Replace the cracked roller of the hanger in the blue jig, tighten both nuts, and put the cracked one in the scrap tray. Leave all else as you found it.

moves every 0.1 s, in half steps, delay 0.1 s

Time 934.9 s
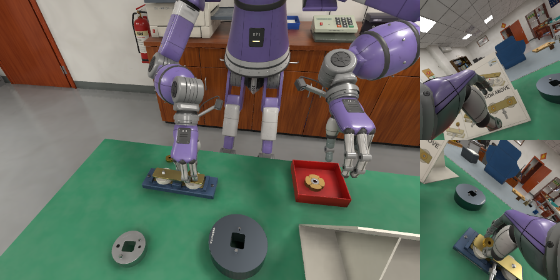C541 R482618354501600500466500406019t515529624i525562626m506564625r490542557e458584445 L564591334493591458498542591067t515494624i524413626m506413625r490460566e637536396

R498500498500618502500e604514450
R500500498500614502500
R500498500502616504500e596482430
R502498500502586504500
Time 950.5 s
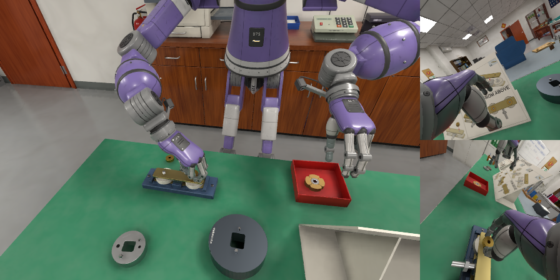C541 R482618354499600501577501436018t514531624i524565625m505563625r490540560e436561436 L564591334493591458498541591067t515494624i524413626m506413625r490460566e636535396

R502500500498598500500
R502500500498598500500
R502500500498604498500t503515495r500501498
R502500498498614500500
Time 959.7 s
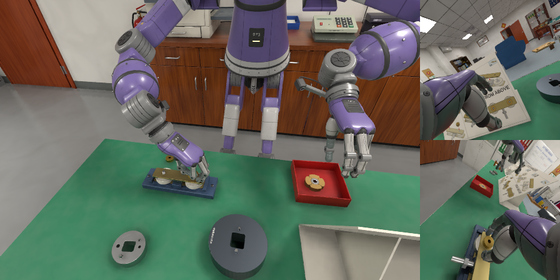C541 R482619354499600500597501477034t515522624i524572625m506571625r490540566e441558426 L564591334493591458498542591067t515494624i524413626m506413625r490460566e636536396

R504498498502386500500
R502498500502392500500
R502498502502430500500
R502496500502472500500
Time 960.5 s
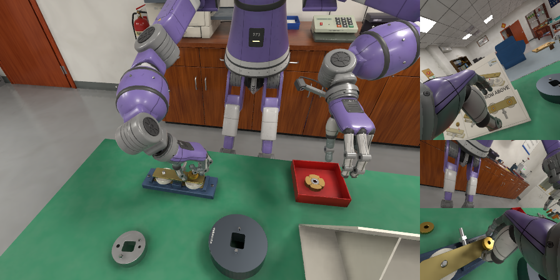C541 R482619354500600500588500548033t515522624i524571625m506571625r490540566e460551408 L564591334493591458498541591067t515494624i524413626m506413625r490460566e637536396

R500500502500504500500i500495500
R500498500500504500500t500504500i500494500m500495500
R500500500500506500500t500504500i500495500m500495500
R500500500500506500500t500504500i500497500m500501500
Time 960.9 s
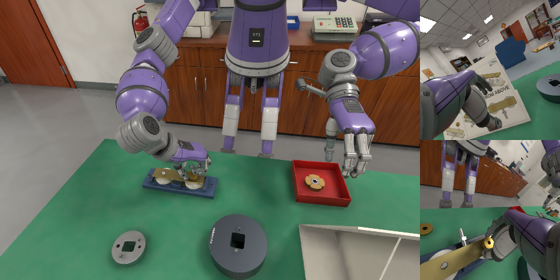C541 R482618354500600500589500545023t515528624i524565626m506565626r490540566e459552409 L564591334493591458498542591067t515494624i524413626m506413625r490460566e637536396

R498500500500508500500t501500500m500499500
R498502500500518500500t501506498i499495498m500496498e476502514
R500502500500554500500t501511497i498492498m500492498r500500497
R498502498498594500500t501513496m499493497
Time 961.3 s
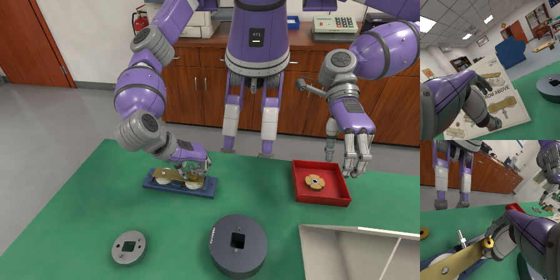C541 R482619354499600500596501527020t515529624i524564625m507564625r490540565e452553414 L564591334493591458498541591067t515494624i524413626m506413625r490460566e637536396

R498500500498612500500t501514496i498491498m499494498r500500497
R498500500498616500500t502515496i498490497m500493498r500500497e420518594
R498502498498604498500
R498502498498598498500m500493497r500500497
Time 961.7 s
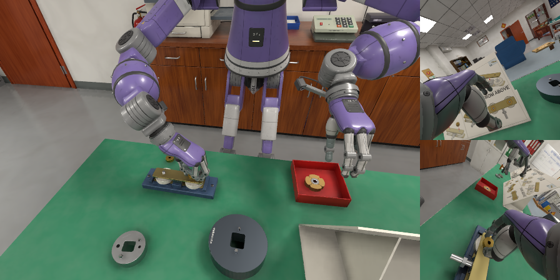C541 R482619354499600501587501451019t515529624i524564626m506563625r490540561e437557432 L564591334493591458498542591067t515494624i524413626m506413625r490460566e637535396

R498500500498592498500r500501497e476516550
R498500500498588500500
R500500500498590500500
R500500500498600500500m500494498r500501498
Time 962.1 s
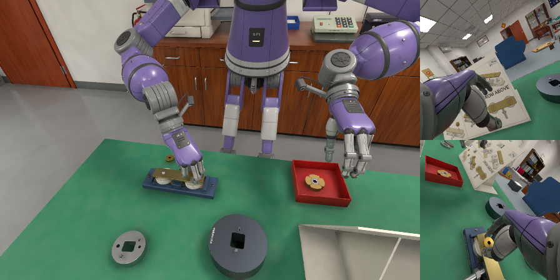C541 R482619354500600501540501408019t515529624i524564626m506563625r490541558e434562440 L564591334493591458498541591067t515494624i524413626m506413625r490460566e637535396

R500500498498610500500
R500500498498616500500
R500500498498618502500
R500500498500616502500e594544458
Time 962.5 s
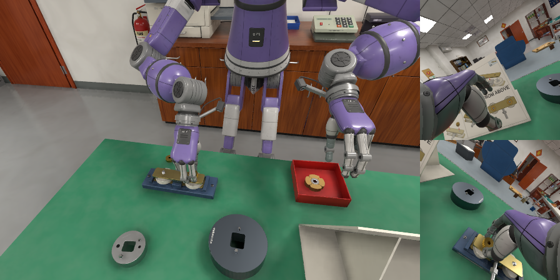C541 R482619354501600500461500408019t515529624i524563626m506563625r490542556e447574439 L564591334493591458498542591067t515494624i524413626m506413625r490460566e636535396

R500500498500616502500
R500500498500616502500
R500498500500616502500t502517495m500495498r500501499e606504438
R502498500502578502500
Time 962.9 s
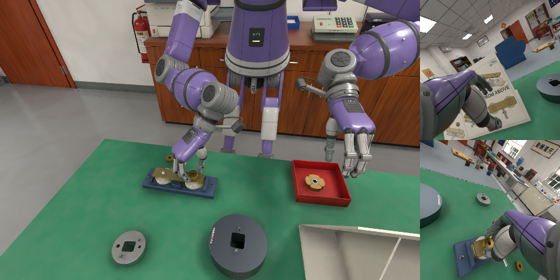C541 R482619354501600499406501467019t514528624i524563625m506563625r490542556e468579429 L564591334493591458498542591067t515494624i524413626m506413625r490460566e636535396

R502500500502534502500
hold
hold
R500500500500496500500t503514496i499493498m500495498
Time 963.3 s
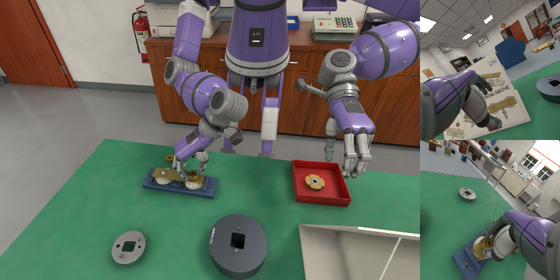C541 R482619354500600500402500481019t513529624i524563625m506563625r490543555e472578426 L564591334493591458498542591067t515494624i524413626m506413625r490460566e636535396

R500500500500492500500t501506499i500497499m500498499
R500500500500484500500t500499500i500501500m500501500
R500500500500472500500m500501500
R500500498500440500500t499498500i499502500m500502500
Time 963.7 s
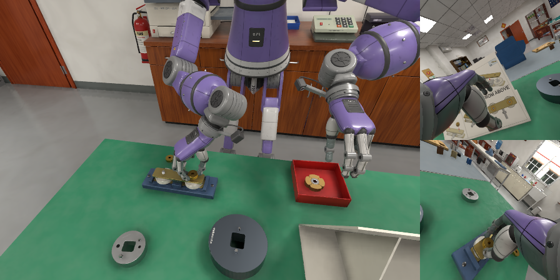C541 R482619354500600500405500470023t514527624i524565626m506565625r490543555e469578428 L564591334493591458498542591067t515494624i524413626m506413625r490460566e637535396

R500500498502406500500t499498500i500502500m500502500
R498500502502390500500t500496500i500505500m500504500r500500501e396480550
R498500502500386500500t501495500i500506500m500505500r500498505
R500500500500386498500r500499505
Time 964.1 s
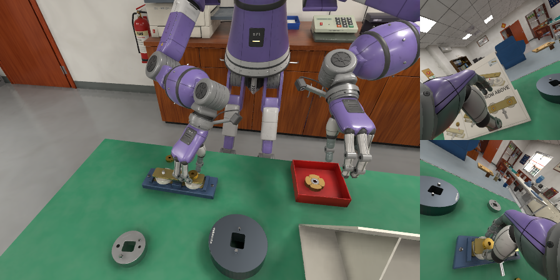C541 R482619354499600500450500413031t514523624i524569626m506569625r490542557e450575437 L564591334493591458498542591067t515494624i524413626m506413625r490460566e637535396

R502500500502384498500t501499500r500499505
R500500500502384498500r500499505e424436514
R498500500500386496500r500499505e436426494
R496498500500396496500r500499504
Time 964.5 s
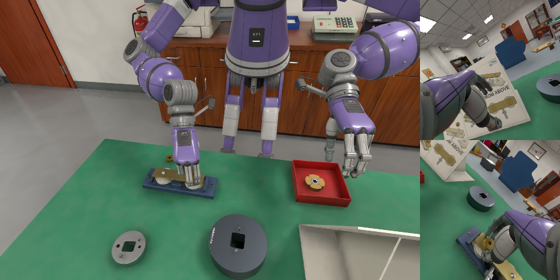C541 R482619354499600501530501405035t514522624i524572626m506571625r490541564e435563440 L564591334493591458498542591067t515494624i524413626m506413625r490460566e637536396

R496496498500406496500
R498498498500410498500
R500498498500410498500
R500500498502408498500
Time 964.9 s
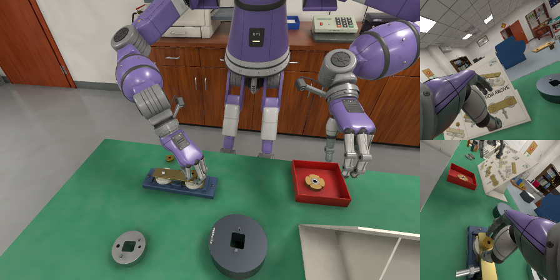C541 R482619354499600500583501444035t514522624i524572626m506571625r490540566e435556433 L564591334493591458498542591067t515494624i524413626m506413625r490460566e637536396

R502498498502398498500
R502498498500390498500
R502498498500388500500
R502500500502392502500
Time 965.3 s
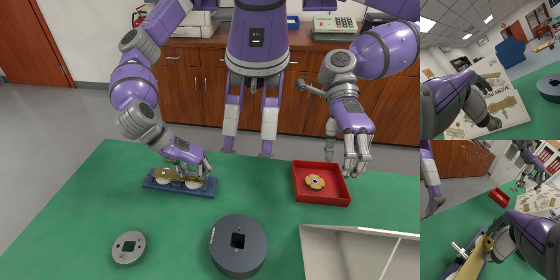C541 R482619354500600499599500516034t514522624i524572626m506571625r490540566e449554417 L564591334493591458498541591067t515494624i524413626m506413625r490460566e636536396

R502496500502424502500
R502496502502468502500
R498500502502494502500
hold
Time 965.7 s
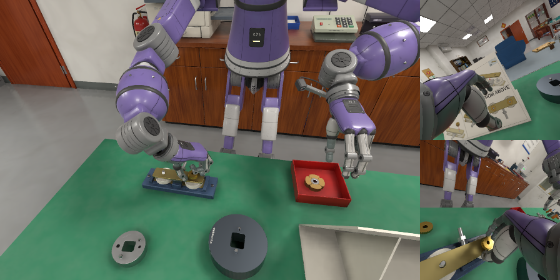C541 R482619354500600500588500548034t514522624i524572626m506571625r490540566e460550408 L564591334493591458498542591067t515494624i524413626m506413625r490460566e636536396

hold
R500500500500502502500t501502500i500497500m501498500
R500500500500504500500t501505500i500494500m501495500
R498502500500506500500i500494500m500495500
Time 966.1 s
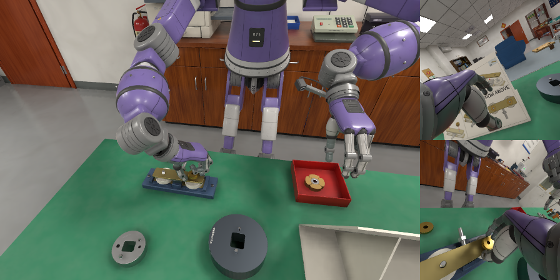C541 R482619354500600500588500547030t515524624i524569626m507569625r490540566e460550408 L564591334493591458498541591067t515494624i524413626m506413625r490460566e637535396

Rt500504500i500494500m500495500
R500500500500504500500t500504500i500494500m500495500
R500500500500506500500t500504500i500499500m500499500
R498500500500510500500t500502499i500497499m500498499
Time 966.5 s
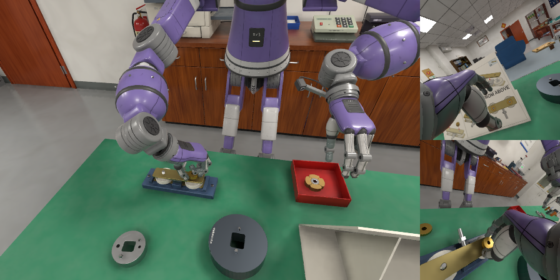C541 R482619354500600500590500544022t515527625i524565626m507565626r490540566e459551409 L564591334493591458498542591067t515494624i524413626m506413625r490460566e637535396

R498500500500518500500t501509498i499494498m500496498r500500498
R500500500500554500500t501515496i498490497m499492497r500500497e438514544
R498500500498590500500t502516495i498490497m499491496r500500497
R498500500498606500500r500500497
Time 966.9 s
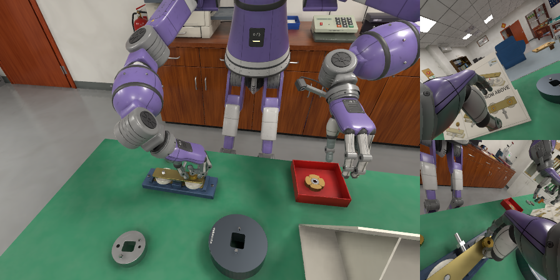C541 R482619354499600500600501509019t515529624i524564626m506563625r490540563e447554418 L564591334493591458498542591067t515494624i524413626m506413625r490460566e637535396

R498500500498610498500m500493497r500500497
R500500500498606498500r500500497e436504576
R500500500498594498500i498490497r500500497
R500500500498590498500e472508546
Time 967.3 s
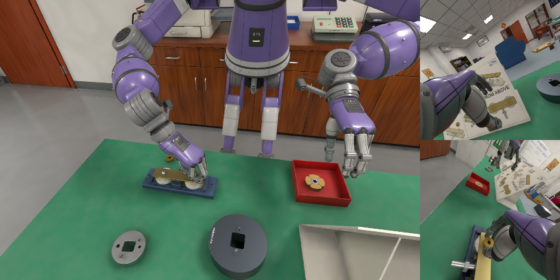C541 R482619354499600501579501439019t515529624i524564626m506563625r490540559e434556433 L564591334493591458498542591067t515494624i524413626m506413625r490460566e637535396

R500500500500588500500r500501497
R502500500500588500500
R502500500498592500500
R502498498498602500500m500494498r500501499
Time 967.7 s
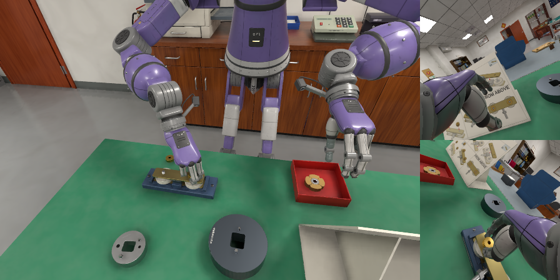C541 R482619354500600501527501404019t514529624i524563625m506563625r490541557e434561440 L564591334493591458498541591067t515494624i524413626m506413625r490460566e637535396

R500498498498608500500
R500498498498610500500
R500498498498614502500
R500498498500612502500e594538452
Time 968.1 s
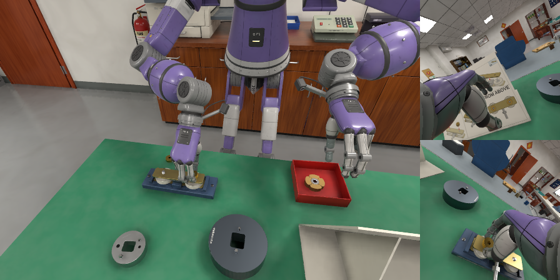C541 R482619354501600500452500412019t514529624i524563625m506563625r490542556e448573437 L564591334493591458498542591067t515494624i524413626m506413625r490460566e637535396

R502498498500602502500
R502498498502584502500
R500498500502574502500
R500498500502570502500t505516496r499501500
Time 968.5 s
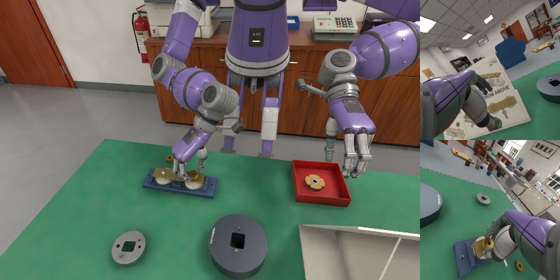C541 R482619354501600500408500460019t513528624i524562625m506563625r490542556e464577429 L564591334493591458498542591067t515494624i524413626m506413625r490460566e636535396

R502498500502550502500
R502498500502522500500
hold
R500498500500500500500t505514496i498492498m500495498
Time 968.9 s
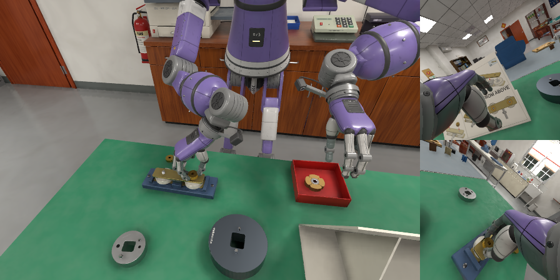C541 R482619354500600500402500481019t514529624i524563625m506563625r489543556e471577425 L564591334493591458498542591067t515494624i524413626m506413625r490460566e636535396

Rt505512497i499494498m500496499
Rt504511497
Rt501505499i500497499m500498499
R500498498500496500500t499500500i499500500m500500499
R500500498500494500500t500499500i500501500m500501500
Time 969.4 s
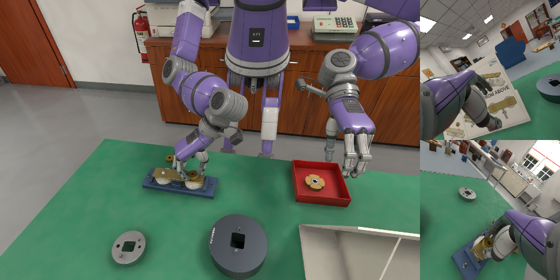C541 R482619354500600500402500481020t514528624i524563626m506563625r489543556e470577426 L564591334493591458498542591067t515494624i524413626m506413625r490460566e637535396

R500500498500492500500t500499500i500502500m500502500
R502500500502486500500t501498500i500503500m500502500e484496502
R502500500500478500500t501496500i500505500m500505500
R498500500500450500500t501496500i500506500m500506500r500498504
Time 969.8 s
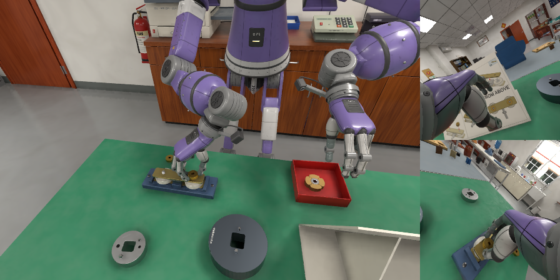C541 R482619354500600500404500472026t514525624i524566626m506566625r489543556e467577426 L564591334493591458498541591067t515494624i524413626m506413625r490460566e637535396

R500502502502420500500r501497506
R498500502500400500500m501502500r501497507e406484548
R500500500500396498500r500499506
R500500500502396498500r500500504
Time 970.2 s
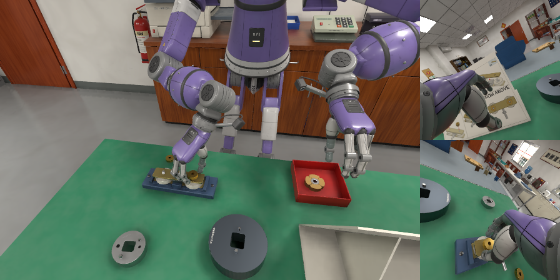C541 R482619354499600500435500424034t515522624i524571626m506571625r490540563e450574435 L564591334493591458498541591067t515494624i524413626m506413625r490460566e637535396

R500500500502396498500e418454534
R498500500500392498500
R498500502500392498500
R500500502500402498500
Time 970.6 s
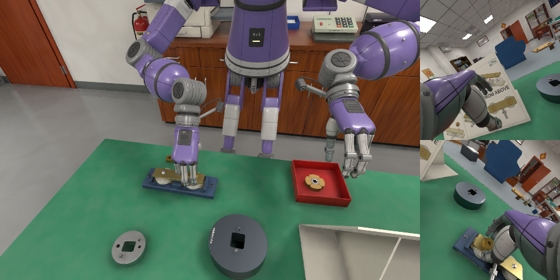C541 R482619354499600501505501400034t515522624i524571626m507571625r490540566e436564440 L564591334493591458498542591067t515494624i524413626m506413625r490460566e637535396

R498498498500408498500e468440480
R498498498500412498500
R496498498500416498500
R500500498502414498500
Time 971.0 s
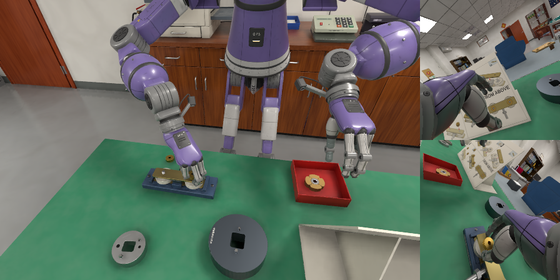C541 R482619354499600500565501424034t515522624i524571626m507571625r490540566e432555435 L564591334493591458498542591067t515494624i524413626m506413625r490460566e636535396

R500498498502408498500
R500498498502400498500
R502498498500396498500
R502498500500398498500
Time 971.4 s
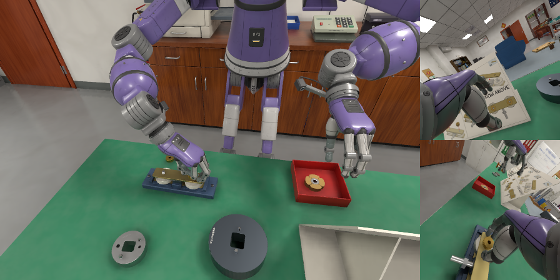C541 R482619354500600500598500481034t515522624i524571626m507571625r490540566e442554422 L564591334493591458498541591067t515494624i524413626m506413625r490460566e636535396

R502498500502430500500
R500500500502470502500
hold
hold
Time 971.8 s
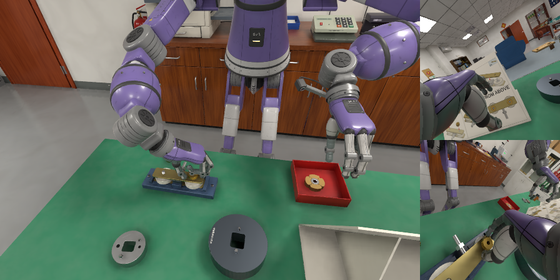C541 R482619354501600500598500522034t515522624i524571626m507571625r490540566e450552415 L564591334493591458498541591067t515494624i524413626m506413625r490460566e636535396

R500500500
hold
hold
hold
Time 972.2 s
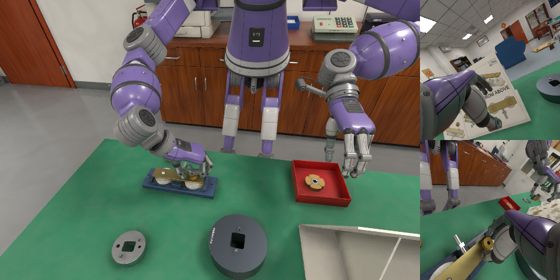C541 R482619354500600500598500522034t515522624i524571626m507571625r490540566e450552415 L564591334493591458498541591067t515494624i524413626m506413625r490460566e636535396

R498500500500502500500t500502500i500497500m500498500
R500500500500504500500t500505500i500494500m500495500
R500502500500506500500
Rt500504500i500494500m500495500
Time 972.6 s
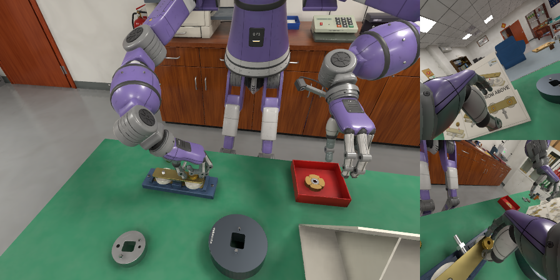C541 R482619354500600500598500519026t515526624i524566626m507567625r490540566e450553415 L564591334493591458498541591067t515494624i524413626m506413625r490460566e636535396

R500500500500504500500t500504500i500494500m500495500
R500500500500506500500t500504500i499499500m500495500
R500500500500510500500t500501500i499497499m500499500
R498500500500518500500t501508498i499493498m499497498r500500499
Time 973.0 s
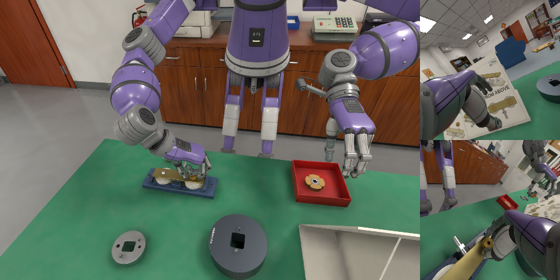C541 R482619354500600500599500515022t515527625i524565626m507564626r490540566e449553417 L564591334493591458498542591067t515494624i524413626m506413625r490460566e636535396

R498502500500550500500t502515496i499490497m499494497r500500497e454506540
R498502500498582500500m500493497
R498500502498598500500t503516495i498489497r500500497
R500500500498600498500t504518494i497488496m500493497r500500497
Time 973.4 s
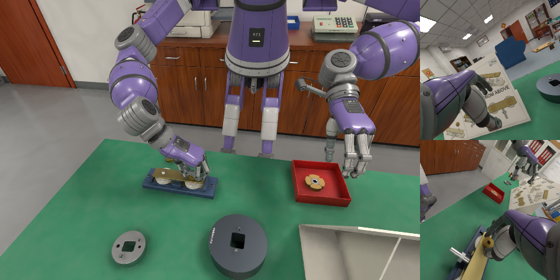C541 R482619354499600500594501466018t513530624i525564626m506563625r490540563e438555428 L564591334493591458498541591067t515494624i524413626m506413625r490460566e637536396

R502500500500596498500t505519494i497487496m499492497e468522564
R502500500498592498500t506519494r500500497e494550562
R502500500498596500500t508517495i498489497m500493498r500501497e518572558
R500498500498600500500t510519494i498489496m500492497
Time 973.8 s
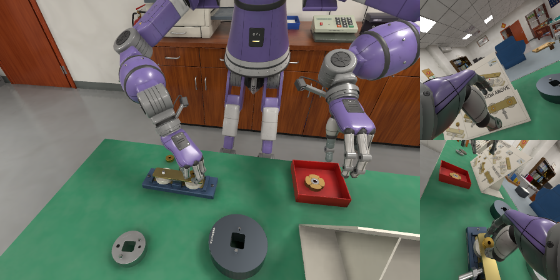C541 R482619354500600501552501414017t509530623i525562625m506563625r490540559e435563440 L564591334493591458498541591067t515494624i524413626m506413625r490460566e637535396

R500498500498606500500t511519494r500501498
R502500498498608500500t513519494m499490496r500501498
R504498498498600502500t515518494i496488496m500493497
R504498500500586502500
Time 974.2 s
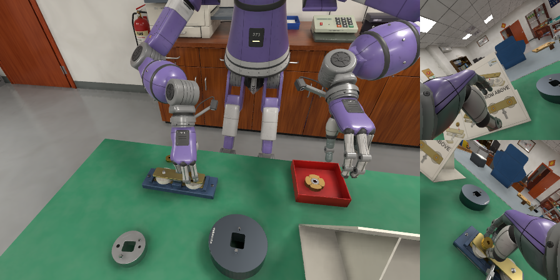C541 R481619354500600500481500402012t508533623i525562625m506558623r490542556e445575443 L564591334493591458498542591067t515494624i524413626m506413625r490460566e636536396

R510498500500578500500t509518495i497487497m500495499r500501499
R510498498500574500500
R514496498500556500500t509517495i498487496
R514498498500530502500t511516495i498486495m500497499
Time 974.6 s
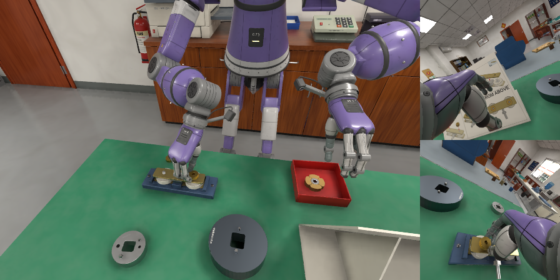C541 R481619355500600500435500424004t504538621i524561626m506554622r490543555e457580439 L564591334493591458498542591067t515494624i524413626m506413625r490460566e636536396

Rm500496499
Ri498486496
hold
hold
hold
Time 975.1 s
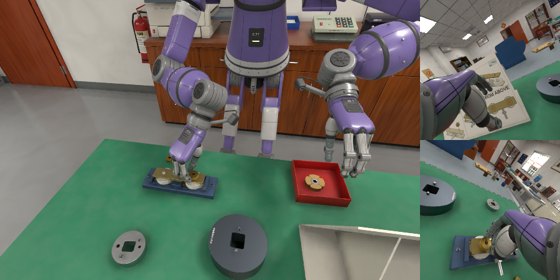C541 R480619355499600500432499427003t504539621i525560626m506553623r490543555e459581438 L564591334493591458498542591067t515494624i524413626m506413625r490460566e637536396

R512490496
R512484496
R512478496t512516496i497485495m499495498
R514478498
R512476498500498498500
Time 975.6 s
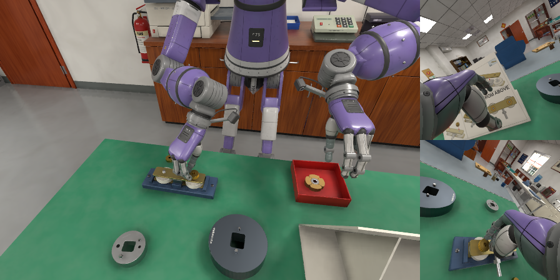C541 R481617354499600500432499427000t507546620i524557626m506553623r490543555e459580437 L564591334493591459498541591067t515494624i524413626m506413625r490460566e637536396

R512478500i497487496m500493497
R504482500t505507497i499495498
R500484500t505509497i499495498m500491496
R498490500t503494504i501502502m500496500r500497511
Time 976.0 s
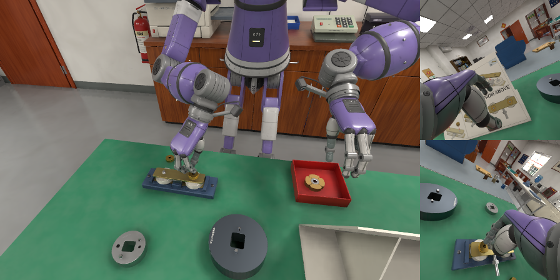C541 R482612354500600500432500426000t512547620i522548623m506555625r490543555e459580436 L564591334493591458498541591067t515494624i524413626m506413625r490460566e637536396

hold
Rt503496504m500495500
Rt503500500i500499499m500497498r500501502
Rt502503499i500498499m500497498r500501498
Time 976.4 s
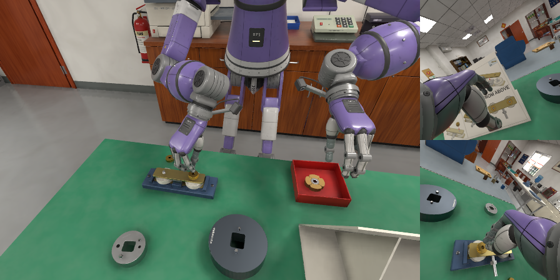C541 R482611354500600500433500426000t514542624i523550625m506552626r490540566e459580436 L564591334493591458498541591067t515494624i524413626m506413625r490460566e637536396

Rt502504498m500497498r500500497
Rt501503499m500497499r500500497
Rr500500497
Rr500501498
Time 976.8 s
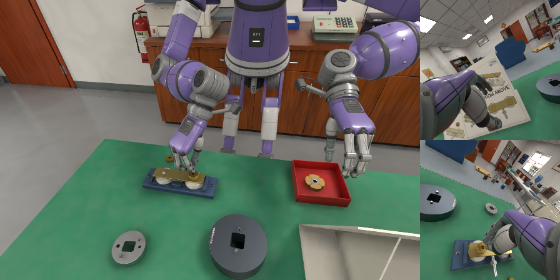C541 R482611354500600500433500426000t514542624i524550625m506552625r490541562e459579435 L564591334493591458498541591067t515494624i524413626m506413625r490460566e637536396

Rr500501498
hold
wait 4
R500500500500492500500t501502500i499499500m500498499
R500500502500482500500t501494501i501507501m500506500r500499502
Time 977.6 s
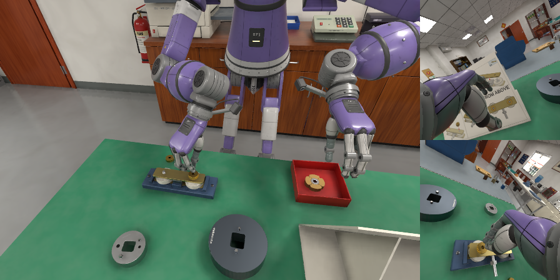C541 R482611354500600500434500425000t514542624i524550625m506552625r490541560e459579436 L564591334493591458498541591067t515494624i524413626m506413625r490460566e637536396

R498500502500472500500t501484501i501516501m500516500r500499504
R498502500500466500500t501480500i500520500m500519500r500499505
R498500500500456500500t500485500i499516500
R500500500500450500500
